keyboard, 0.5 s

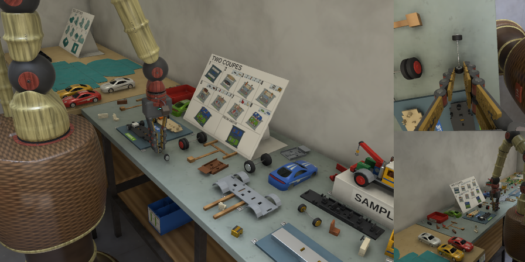R -132 612 1088, -1 100 0, -88 -1 -47, 17. Base. Camera 647, 0 46 89, 100 -1 0

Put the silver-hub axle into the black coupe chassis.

> a3 r67 w17 e15 x3
